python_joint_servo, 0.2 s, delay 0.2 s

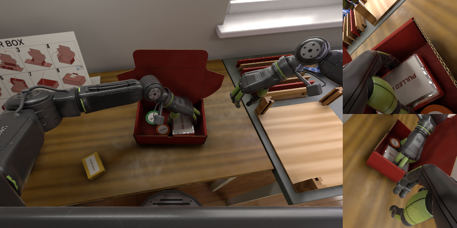R joints 65 63 -70 98 111 -70 -62, 435 -252 943, -1 0 -100, 4 100 0, 21, tips 15 28 124, 24 64 125, 7 65 125, -10 40 66, -21 39 60. L joints 64 23 -89 89 81 -45 -25, 428 -45 826, 0 0 -100, -7 100 0, 90, tips 15 7 124, 24 -99 126, 6 -98 125, -11 -43 56, -22 -42 51. Torso joints 452. Base. Head 0 57. Camera 93 -2 1407, 54 0 -84, 0 -100 0
right.servo_j([1.134, 1.108, -1.221, 1.703, 1.937, -1.214, -1.080])
right.gripper.move(0.021)
right.move_thumb(0.015, 0.028, 0.124)
right.move_index(0.024, 0.064, 0.125)
right.move_middle(0.007, 0.065, 0.125)
right.move_ring(-0.010, 0.040, 0.066)
right.move_little(-0.021, 0.039, 0.060)
left.servo_j([1.116, 0.393, -1.560, 1.553, 1.406, -0.793, -0.432])
left.gripper.move(0.090)
left.move_thumb(0.015, 0.007, 0.124)
left.move_index(0.024, -0.099, 0.126)
left.move_middle(0.006, -0.098, 0.125)
left.move_ring(-0.011, -0.043, 0.056)
left.move_little(-0.022, -0.042, 0.051)
torso.move(0.452)
base.move(0.000, 0.000, 0.000)
head.move(-0.002, 0.999)

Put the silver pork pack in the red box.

right.move_thumb(0.015, 0.029, 0.124)
right.move_middle(0.007, 0.065, 0.126)
left.gripper.move(0.096)
left.move_thumb(0.015, 0.011, 0.124)
left.move_index(0.024, -0.105, 0.125)
left.move_middle(0.006, -0.105, 0.125)
left.move_ring(-0.011, -0.042, 0.061)
left.move_little(-0.021, -0.038, 0.056)
